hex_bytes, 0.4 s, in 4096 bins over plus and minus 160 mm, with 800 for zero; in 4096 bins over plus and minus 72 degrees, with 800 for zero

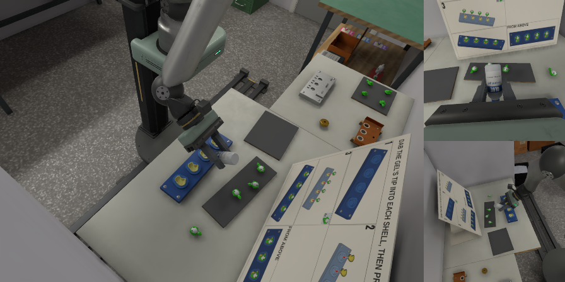R 90 578 360, 67 54 -50, -60 0 -80, 29. Base. Camera 636, 8 81 58, 99 -10 0

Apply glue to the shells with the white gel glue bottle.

8798317AE800800800C24800800800
